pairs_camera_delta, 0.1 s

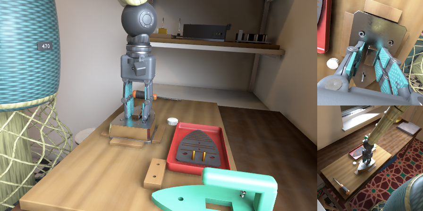R -57 12 604, -5 95 31, -98 -10 15, 35. Camera 280, 5 -95 -31

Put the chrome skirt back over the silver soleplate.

position x=+1 y=-9 z=-4 rotation rx=+0.0 ry=-0.2 rz=-0.1 grip=+1
